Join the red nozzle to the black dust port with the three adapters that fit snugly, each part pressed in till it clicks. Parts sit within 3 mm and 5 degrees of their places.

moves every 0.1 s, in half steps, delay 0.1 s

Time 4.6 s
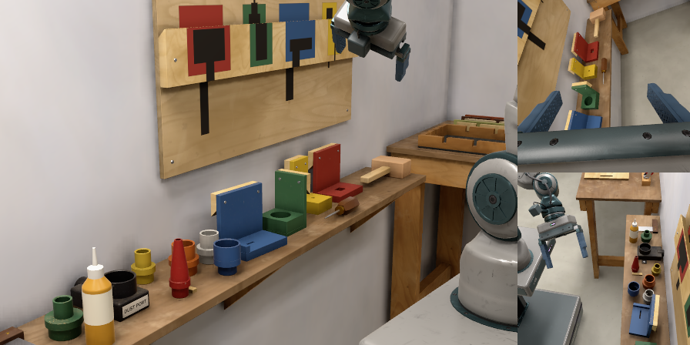C514 R549527557515560579582537456110e596466447

hold
R499502501
R490504504499496496500
R477510509499490490500
R463518514499484484500
R448528519497478480500e465492536
R432540523493470476500e454492547
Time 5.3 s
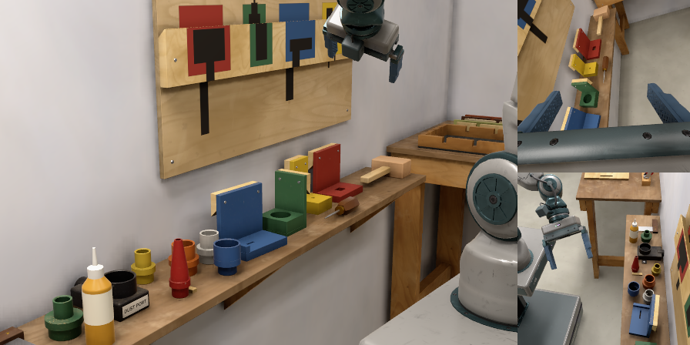C514 R545529558514560579587531461110e594465451

R422552524491464472500e449494560
R412564523490458470500e449498571
R404576520489454469500
R395588515487450470500
R393596506484446473500e451516595
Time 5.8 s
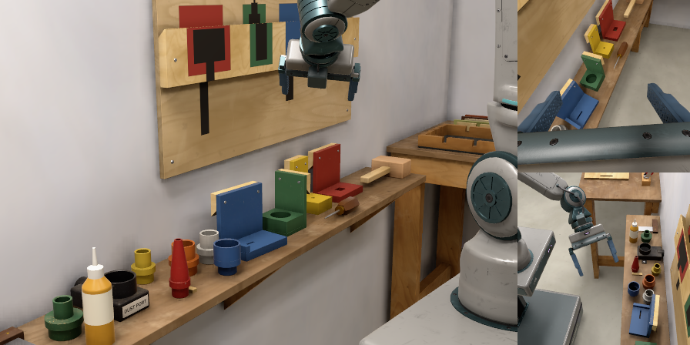C514 R524543564503564577600505492110e580464467

R391600496483444477500e458522599
R397598488482444482500e465528603
R398596478483444486500e471532601
R402588471483446492500e478538596
R409578466483448497500e483542591
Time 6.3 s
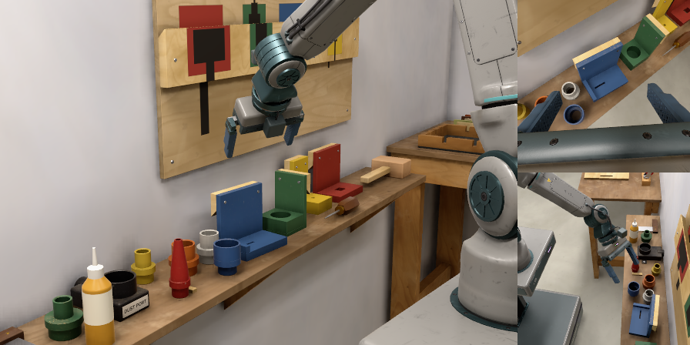C514 R497569562482576562590488541110e569470494

R419564465487454501500e491542583
R431550465487460504500e496540575
R440536469489466506500e500536562
R452526475493472507500e502532549
R465518479494478506500e504526538
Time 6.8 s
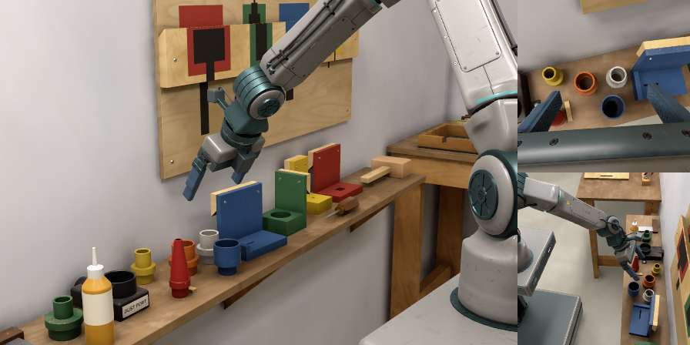C514 R476584553461582541567495574110e566481515

R474510483496486504500e503518525
R487504493497492503500
hold
R500500500
hold
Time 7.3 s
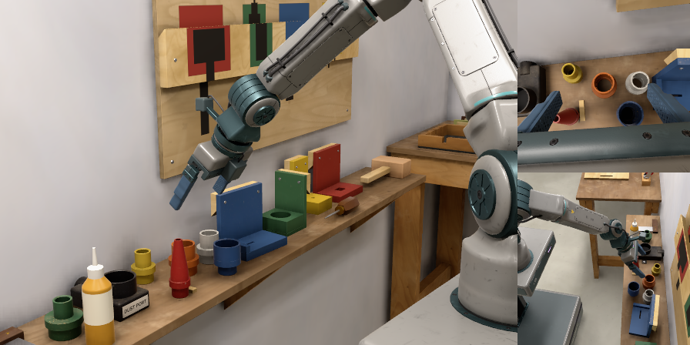C514 R471587550454582533558500581110e567485521

hold
R501520496500500500489
R503540494500500500473
R497560497
R489568506501500501488
R479572513e471558550
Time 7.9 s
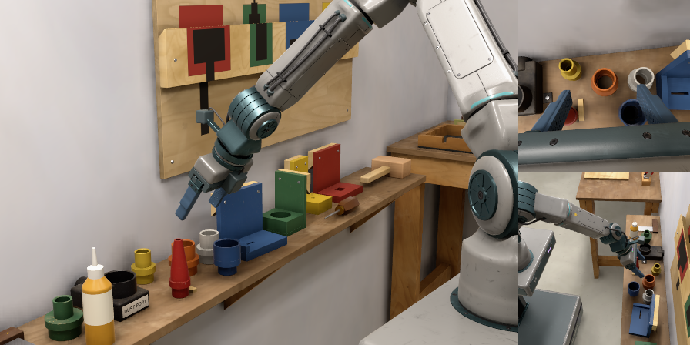C514 R471594549454582533558500581083e564488523

R473568519e471564552
R470562521e471562544
R470556521e469556534
R476546519e475544526
R483530511e483532517
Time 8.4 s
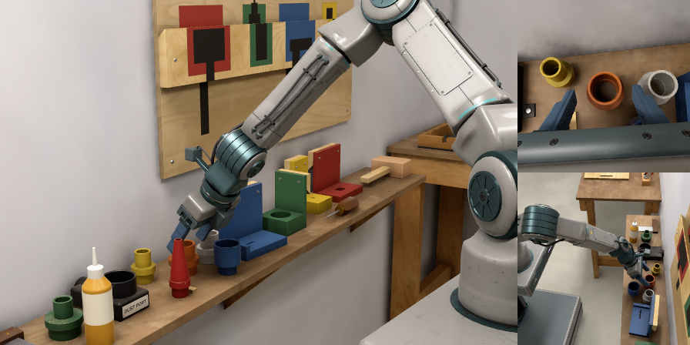C514 R464612554453582533558500581071e555503534

R492514506
R497504503
hold
hold
R501500499500502500460
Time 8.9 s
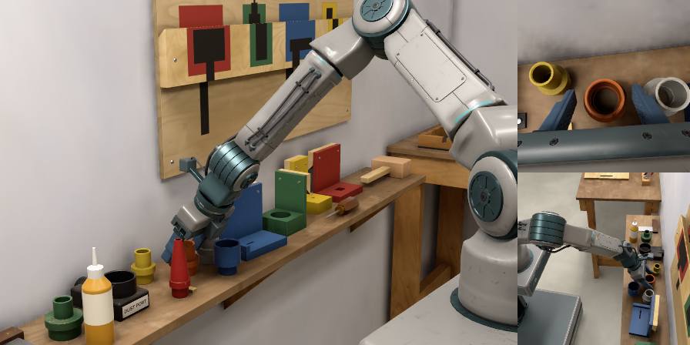C514 R461616556453582534558500581071e553508537

R501500499500502500460
R500500500500500500460
R500500500500500500490
R500500500500500500490
R500500500500500500490
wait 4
R500482500
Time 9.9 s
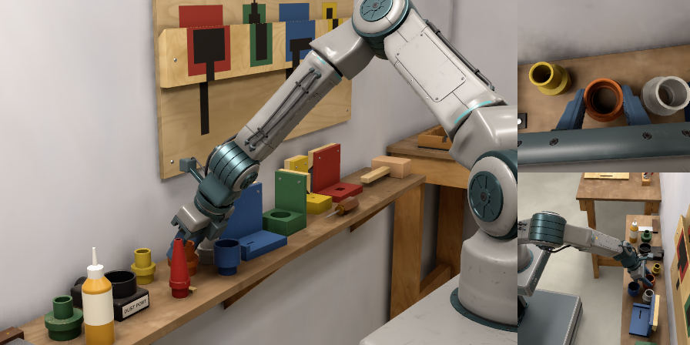C514 R461616556453582534559500581044e553508537

R497460500
R490432496500496500500
R482414490500492500500e513446462
R473404482500490500500e515452465
R466408472500490500500e514464472
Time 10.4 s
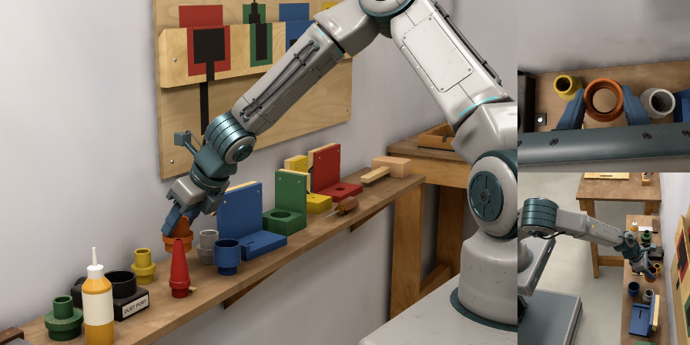C514 R459601554452582532556500583044e555499530

R457418455500488500500e504474476
R453434437500488500500e496482479
R460458418500486500500
R471484404500486500500
R487508397501486501500
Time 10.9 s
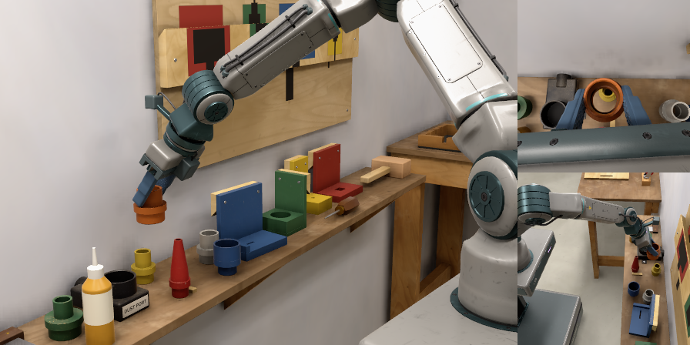C514 R449584539449582527546500589044e555492524

R499526398500488500500
R511540407500488500500e477492475
R515542414499490501500e479498485
R515538433499492501500
R510530456
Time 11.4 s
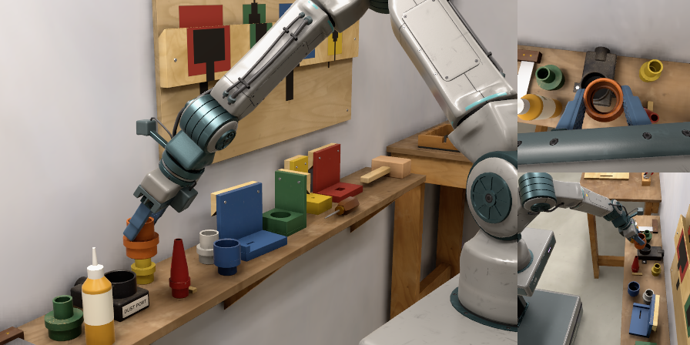C514 R450592514446581522537500593044e549488516

R504518479
R501506493
hold
hold
R487500507
R475502511
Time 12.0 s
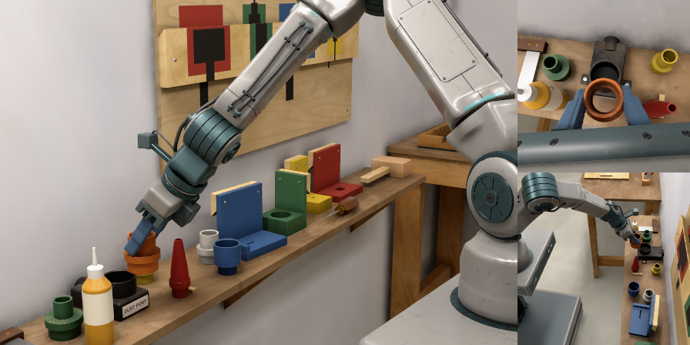C514 R451595510445581521536500593044e547489516

R462506516
R458508517
R460510517
R469512514
R482514510
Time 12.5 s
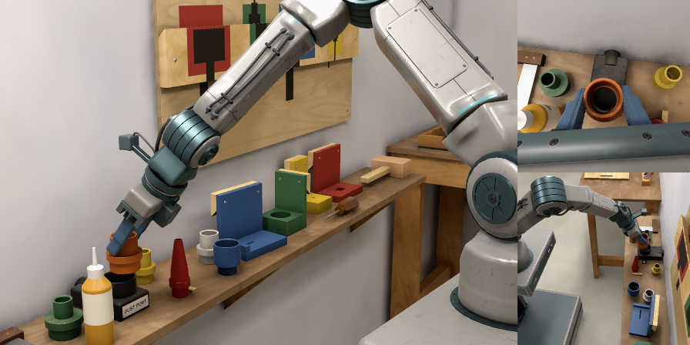C514 R442597514446581521536500593044e541494518

R494518503
R500520500
R501522499
R500526500
R500528500e490522513
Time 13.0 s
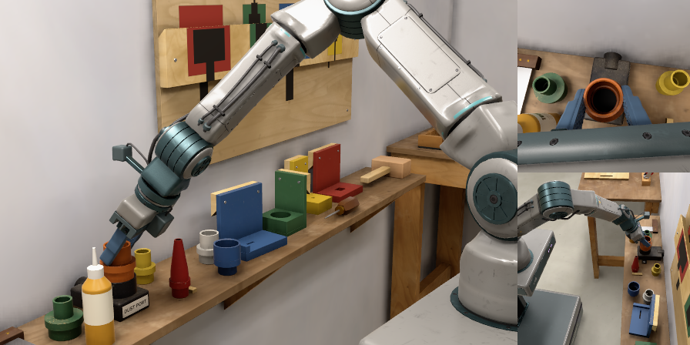C514 R439602515445581521536500593044e538498519

R500518500
hold
R500506500
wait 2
R500510500
R500514500
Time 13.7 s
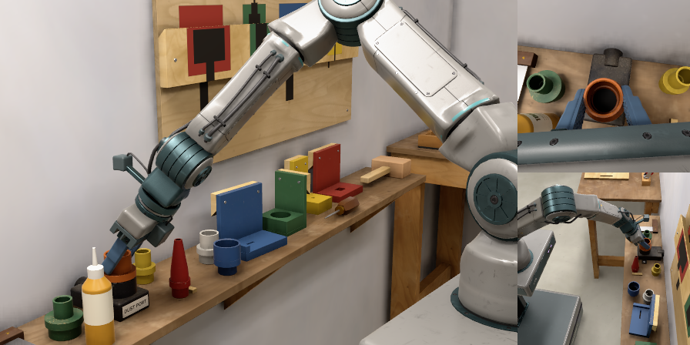C514 R439605515445581521536500593044e536501521

R500520500
R500524500
R501530501
R501534501
R501540501
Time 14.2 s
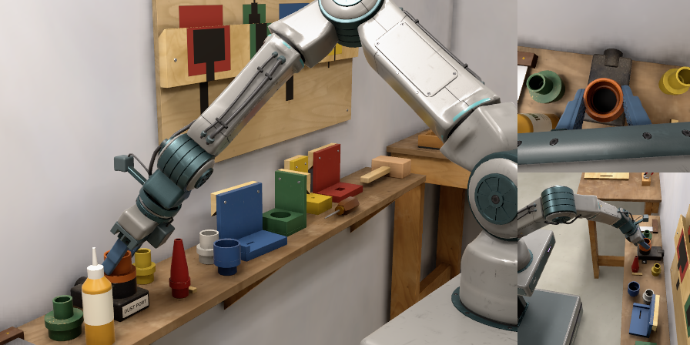C514 R439605515444580521536500593044e536501521

R500502500500500500500
R500502500500500497500
hold
hold
hold
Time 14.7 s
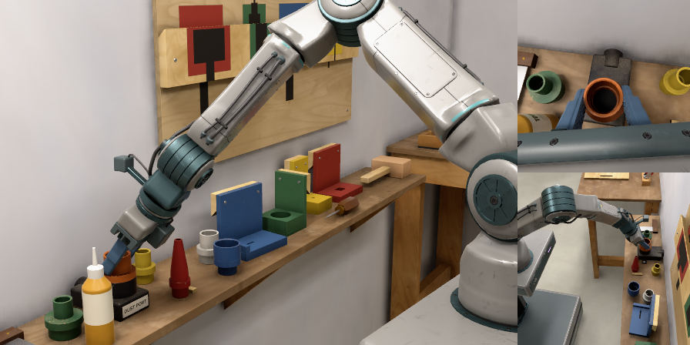C514 R439605515444580521535500594044e536501521

R500502500
R500500500500500497500
R501498499
R503496500
R503498500
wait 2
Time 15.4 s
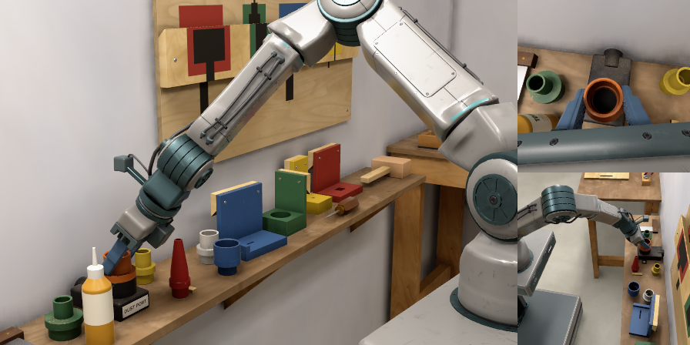C514 R439605515444580521535500594044e537501520

R500500500500500500500
hold
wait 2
R500500500500500500525
R500500500500500497500
hold
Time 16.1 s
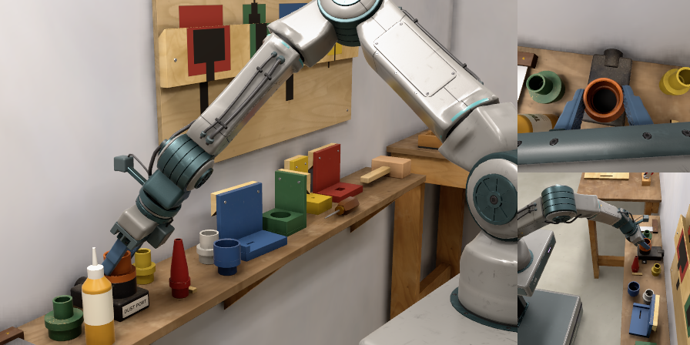C514 R439605515444580521535500594061e536501521

R501500499
hold
hold
R501498501
R508482500
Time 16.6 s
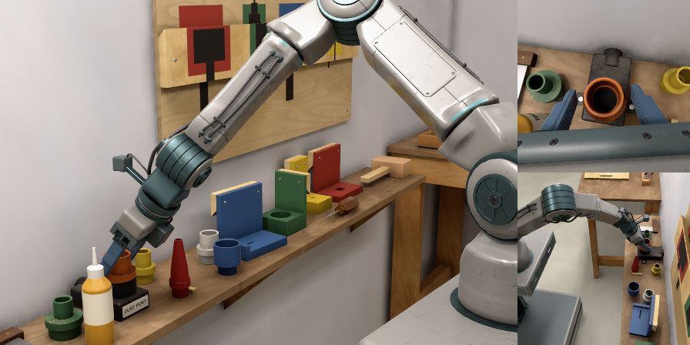C514 R439605515445581521535500594069e536501520

R520462497
R538440501499504499500
R555430510499508499503
R574434525500514500500e573436471
R585450539500518500500
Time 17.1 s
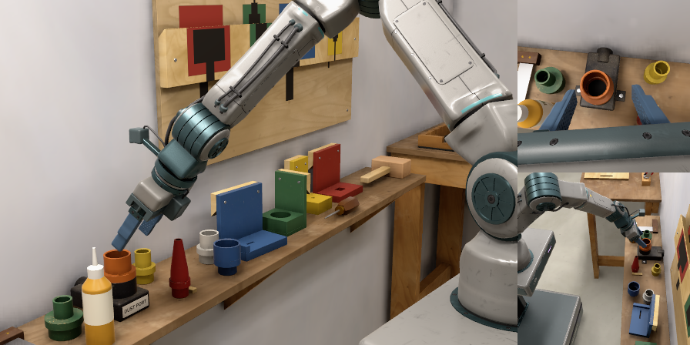C514 R449592516446581523539500592072e545490515

R591472553499520499500
R591490562499522499503
R587508569499524499500
R584522572499524499500e538494507
R578536575500522500500e531508528
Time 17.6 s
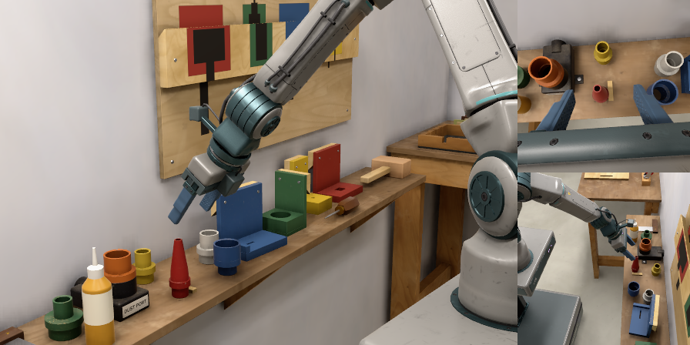C514 R472588531452582532556500583075e561479509

R572548575500522500503e526520542
R558558569499520499500e516534555
R546564562499516499500
R526556545501512499500
R509544528501508499500
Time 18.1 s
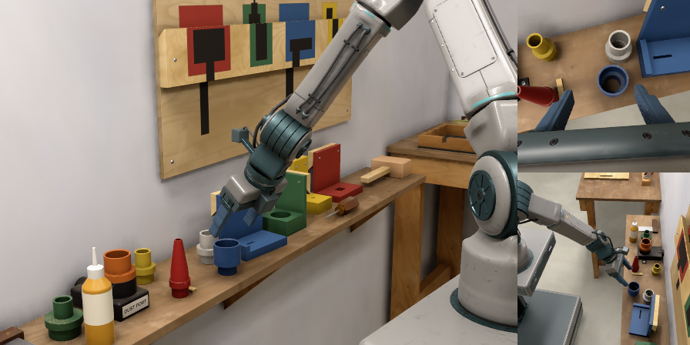C514 R487602549459582539570501572078e568485521

R499524513
hold
hold
hold
hold
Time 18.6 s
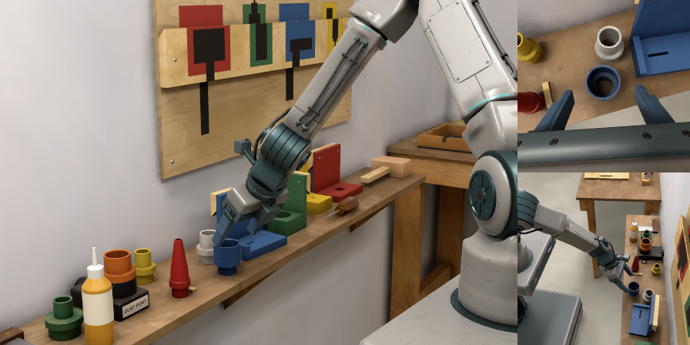C514 R488606551460582541571500570078e567490526

hold
R494512506
R485524513
R480534517500500503500
R482534518
R487530516
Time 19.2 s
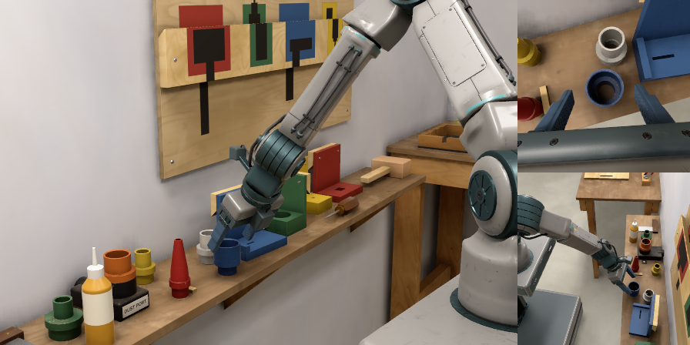C514 R485611553460582541571500570078e565495530

R489522511
R494512506
hold
hold
hold
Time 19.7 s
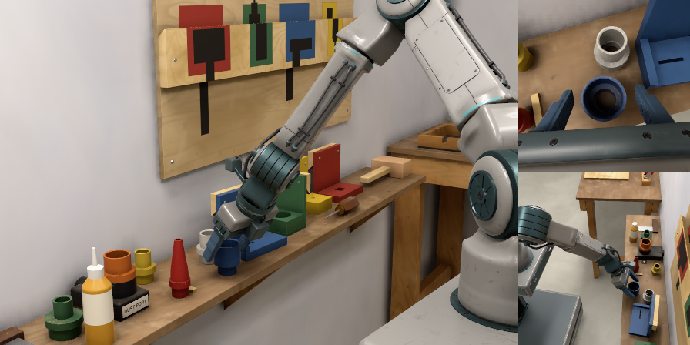C514 R483615556459582541571501570078e563500534

R500500500500500500460
R500500500500500500460
R500500500500500500460
R500500500500500500490
R500500500500500500490
R500500500500500500490
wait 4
R497480497
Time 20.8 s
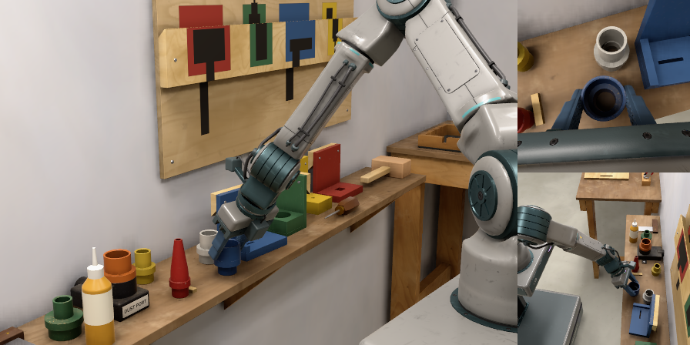C514 R483615556459582541571501570050e563500534

R494456492
R487432479500494500500e504444450
R480418469500488500500e504436436
R472412458500484500500e504436425
R466414449500482500500e501442422
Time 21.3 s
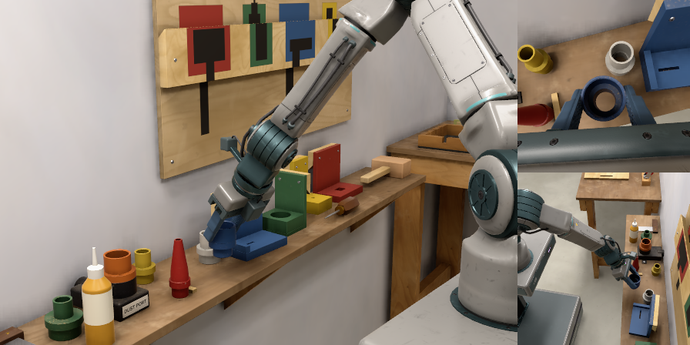C514 R480603552457582539568501573050e563489525

R460422441500480500500e501452431
R456428437500480500500e503464446
R450440428500478500500e501478462
R447452422501478501500e497488477
R444470417501478501500
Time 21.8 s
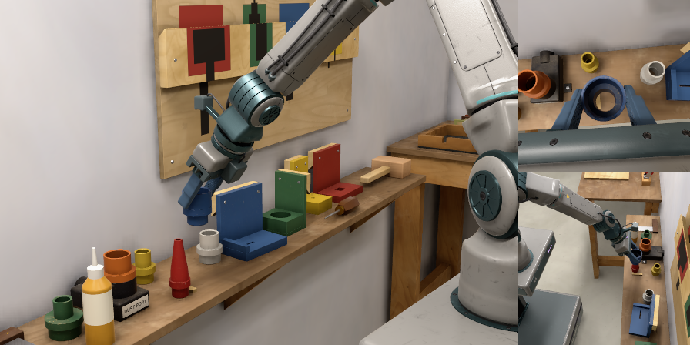C514 R469583537451582531554500584050e564478509

R442484414500478500500
R442506417500480500500
R446522424500484500500
R457528444500488500500
R470524465
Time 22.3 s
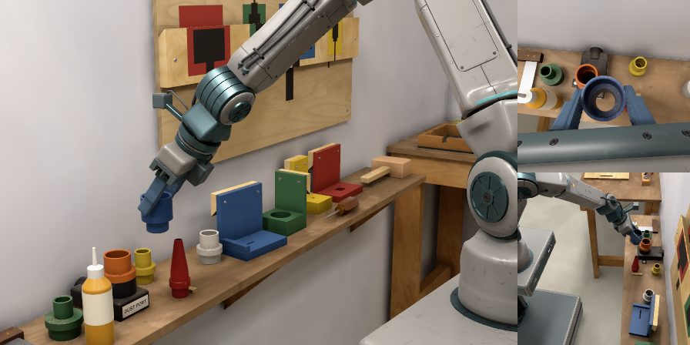C514 R455581515446581523538500592050e556480507

R486514483499496501500
hold
hold
hold
R487502507
